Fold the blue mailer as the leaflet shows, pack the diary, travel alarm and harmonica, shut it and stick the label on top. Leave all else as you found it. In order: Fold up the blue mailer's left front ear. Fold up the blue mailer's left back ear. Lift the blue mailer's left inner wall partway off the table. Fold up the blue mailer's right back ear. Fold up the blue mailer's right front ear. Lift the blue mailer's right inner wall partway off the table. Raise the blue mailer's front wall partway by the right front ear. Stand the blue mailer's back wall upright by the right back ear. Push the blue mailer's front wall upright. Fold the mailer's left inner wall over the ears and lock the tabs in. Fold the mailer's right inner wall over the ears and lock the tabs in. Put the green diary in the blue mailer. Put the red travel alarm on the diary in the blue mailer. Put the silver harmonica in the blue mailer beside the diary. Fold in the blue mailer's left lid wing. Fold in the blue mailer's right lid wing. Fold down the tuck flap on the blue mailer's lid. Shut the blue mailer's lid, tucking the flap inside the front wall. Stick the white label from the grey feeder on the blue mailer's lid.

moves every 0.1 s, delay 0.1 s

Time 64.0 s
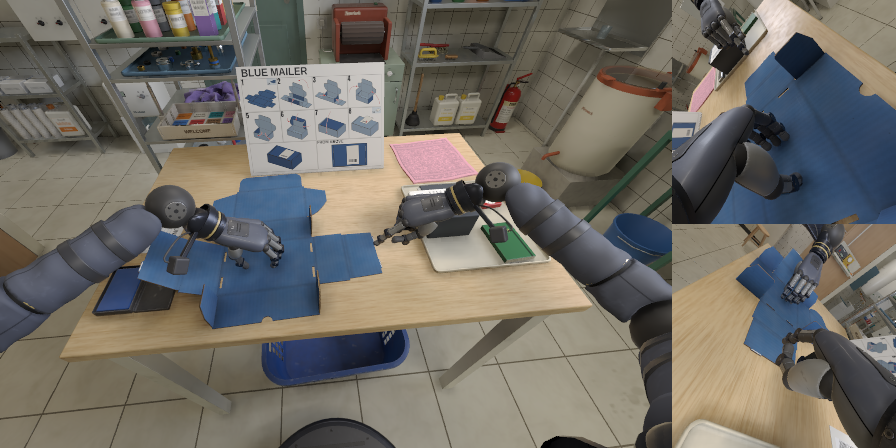C548 R537623350478597514402478498000t533578595i529610622m505540564r490537559l478538555e613591282 L454628338499600510401501486046t515484625i521423625m504422625r488422622l472420609e379586274

R505507504504504500500 Lt500499500
R499501502501501500500
R499501501 Li501495501
Lt500499501
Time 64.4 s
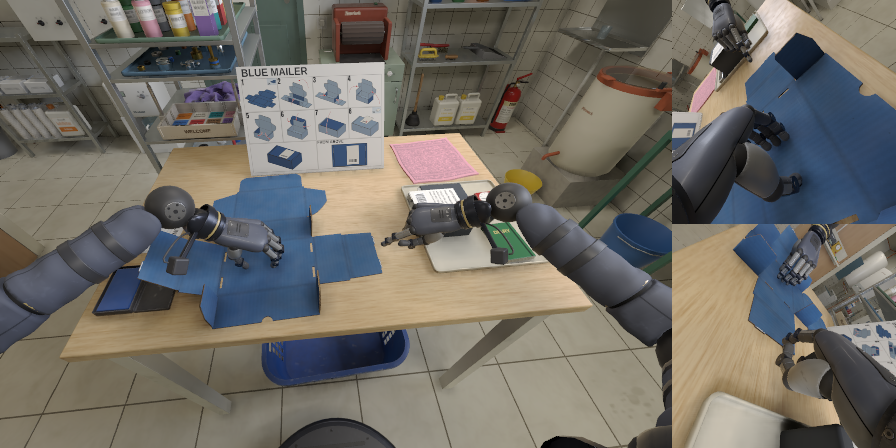C548 R542628352479595524403478504000t533578595i529610622m505540564r490537559l478538555e616592276 L454628338500600510401501486047t515484624i521422625m504422625r488422622l472420609e379586274

hold
R498507501500500498500
R495516501499501496500
R493518500499501496500
R492510500
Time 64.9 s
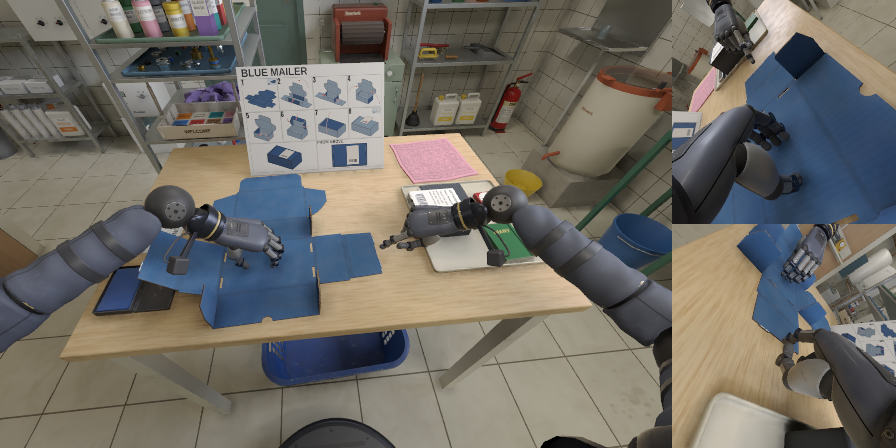C548 R541630352482596524402481505000t533578595i529610622m505540564r490537559l478538555e615593277 L454628338500600510401501486046t515484624i521422625m504422625r488422622l472420609e379586274

R494503501500500499500
R497502501 Li501496501
R498500501500500500500i500502499
R498496501500500501500
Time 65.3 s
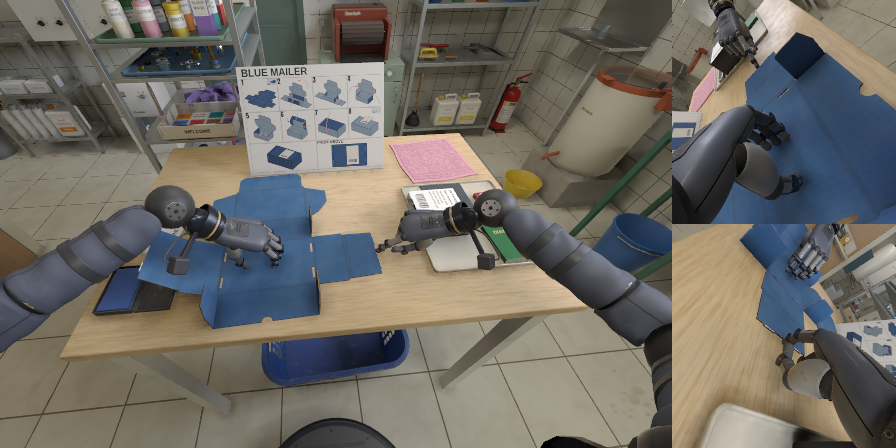C548 R539632352484596524402482505000t533578595i528608622m505540564r490537559l478538555e614594277 L454628338499600510401501486046t515484625i521423625m504422625r488422622l472420609e378586274

R498492502500499503500 Lt500499500
R497489502500499504500i501504498
R495489502500499504500i501505498
R493490501500499504500i501506498
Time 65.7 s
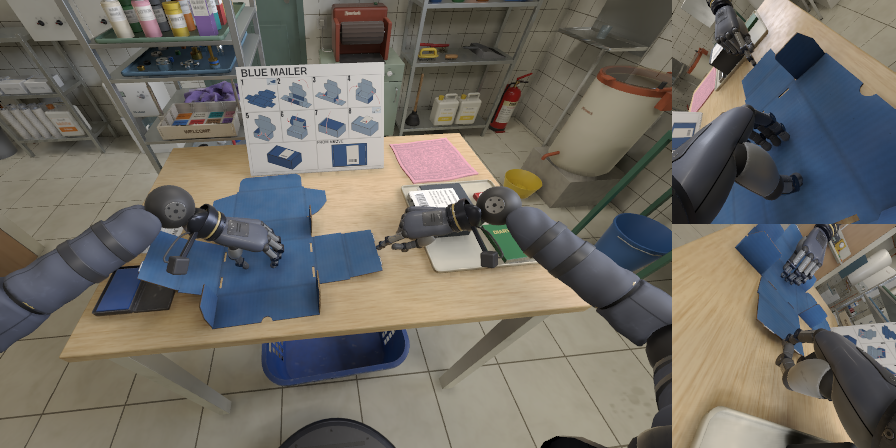C548 R538629351480595524402479504000t533578595i528606622m505540564r490537559l478538555e614593277 L454628338500600510401501486046t515484625i521423626m504422625r488422622l472420609e378586274

R491490501500499504500i502508498
R489490501500499504500i502509497
R486491500500499505500i502509497 Lt500498500
R483492500500499505500i502512495 Li501494500
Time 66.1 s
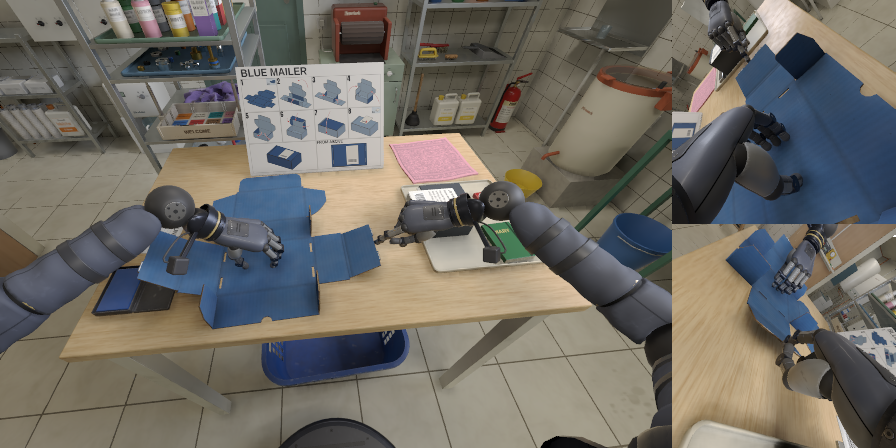C548 R535624351475594524404473503000t533578595i528604624m505540564r490537559l478538555e614593278 L454628338500600510401501486047t515485625i521423626m504422625r488422622l472420609e378586274

R491497501i502511496
R507506502499500497500i502512496
R518515503499501493500i502509496 Lt500498500
R518521503500502492500i501503498 Li500495501
